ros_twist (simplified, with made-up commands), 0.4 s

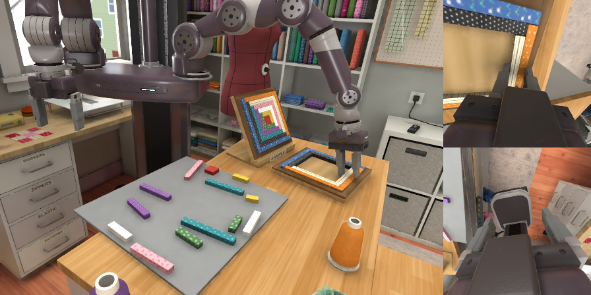R 332 -104 861, 0 0 -100, 0 -100 0, 94. L 191 691 744, 14 21 -97, 55 80 25, 31. Base. Camera 967 407 1130, -90 -11 -41, -15 99 5

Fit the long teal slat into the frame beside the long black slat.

right_twist: {linear: {x: 0.000, y: 0.000, z: 0.000}, angular: {x: 0.00, y: 0.00, z: 0.00}}
right_gripper: {position: 0.094}
left_twist: {linear: {x: 0.014, y: -0.034, z: 0.064}, angular: {x: -0.02, y: 0.04, z: -0.06}}
left_gripper: {position: 0.031}
cmd_vel: {linear: {x: 0.000, y: 0.000}, angular: {z: 0.000}}
